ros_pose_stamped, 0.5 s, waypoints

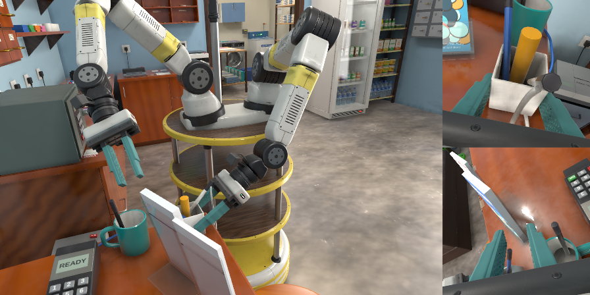R 573 -432 978, 72 19 -66, -8 -93 -36, 30. L 548 -293 809, 6 -85 -53, -100 -8 0, 62. Camera 1155 -403 1270, -88 27 -40, 32 95 -5
right_pose: {position: {x: 0.5732, y: -0.4318, z: 0.9777}, orientation: {x: -0.906, y: 0.110, z: -0.381, w: 0.151}}
right_gripper: {position: 0.0301}
left_pose: {position: {x: 0.5482, y: -0.2932, z: 0.8088}, orientation: {x: 0.642, y: -0.593, z: 0.355, w: 0.331}}
left_gripper: {position: 0.0619}

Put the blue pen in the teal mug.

right_pose: {position: {x: 0.5792, y: -0.3918, z: 0.9347}, orientation: {x: -0.874, y: 0.243, z: -0.371, w: 0.200}}
left_pose: {position: {x: 0.5482, y: -0.2931, z: 0.8080}, orientation: {x: 0.642, y: -0.594, z: 0.355, w: 0.331}}
left_gripper: {position: 0.0549}
